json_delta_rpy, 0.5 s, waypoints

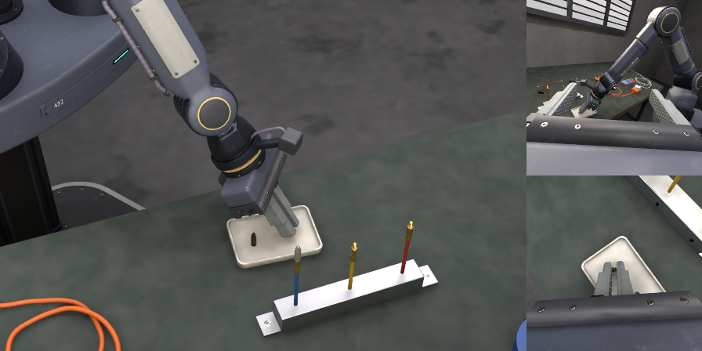R 561 -40 23, 47 15 -87, 31 -95 0, 7. L 413 244 358, 14 -99 -7, -98 -15 14, 110. Camera 988 -715 944, -40 57 -72, 82 57 0

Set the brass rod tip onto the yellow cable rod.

{"right": {"position": {"x": 18.3, "y": -8.1, "z": 81.4}, "rotation": {"roll": 0.4, "pitch": 0.1, "yaw": 4.6}, "grip": 0.00}, "left": {"position": {"x": 0.0, "y": 0.1, "z": 0.0}, "rotation": {"roll": 0.1, "pitch": -0.1, "yaw": 0.0}}}
